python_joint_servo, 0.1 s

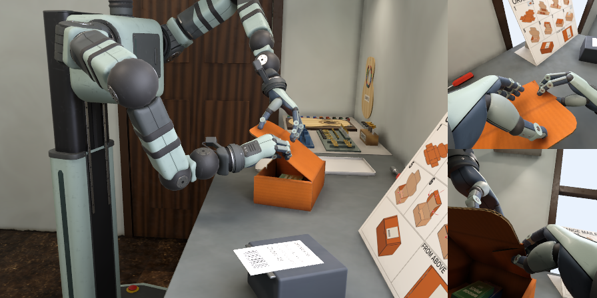R joints 81 36 31 99 -74 17 -72, 527 -77 129, 45 80 -41, 72 -4 70, 0, tips 11 33 104, 17 45 104, 3 47 102, -10 49 100. L joints 127 11 35 107 8 4 18, 505 -27 172, -20 -57 -79, -97 3 23, 71, tips 13 3 104, 18 -81 105, 4 -82 105, -10 -82 102. Torso joints 725. Base. Camera 737 -1059 390, -33 91 -25, 94 34 1
right.servo_j([1.410, 0.629, 0.544, 1.722, -1.297, 0.303, -1.252])
right.gripper.move(0.000)
right.move_thumb(0.011, 0.033, 0.104)
right.move_index(0.017, 0.045, 0.104)
right.move_middle(0.003, 0.047, 0.102)
right.move_ring(-0.010, 0.049, 0.100)
left.servo_j([2.223, 0.194, 0.617, 1.869, 0.145, 0.077, 0.316])
left.gripper.move(0.071)
left.move_thumb(0.013, 0.003, 0.104)
left.move_index(0.018, -0.081, 0.105)
left.move_middle(0.004, -0.082, 0.105)
left.move_ring(-0.010, -0.082, 0.102)
torso.move(0.725)
base.move(0.000, 0.000, 0.000)

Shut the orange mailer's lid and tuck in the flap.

right.servo_j([1.410, 0.630, 0.545, 1.719, -1.297, 0.306, -1.251])
right.move_thumb(0.016, 0.061, 0.088)
right.move_index(0.017, 0.033, 0.098)
right.move_middle(0.004, 0.034, 0.094)
right.move_ring(-0.009, 0.045, 0.099)
left.servo_j([2.209, 0.188, 0.602, 1.944, 0.125, 0.241, 0.277])
left.gripper.move(0.072)
left.move_thumb(0.012, 0.003, 0.104)
left.move_index(0.017, -0.081, 0.105)
left.move_middle(0.004, -0.081, 0.105)
